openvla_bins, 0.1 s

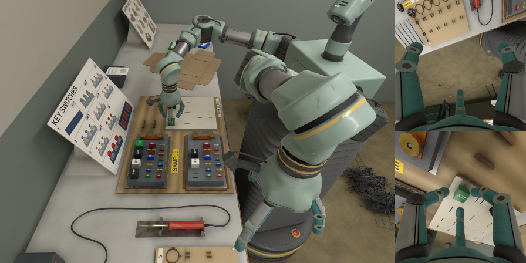R -115 -63 1039, -4 71 70, -3 -70 71, 48, tips 0 -33 146, 27 16 146, -28 16 147. L 133 149 428, -3 72 70, -21 -69 70, 142, tips 0 82 147, 71 -41 147, -71 -41 147. Base. Camera 754, 4 -72 -70

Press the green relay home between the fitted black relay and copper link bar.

128 128 128 128 129 128 86 128 128 128 128 128 128 128 128 128 128 128 128 128 128 128 255 128 128 128 128 128 128 128 128 128 128 128 128
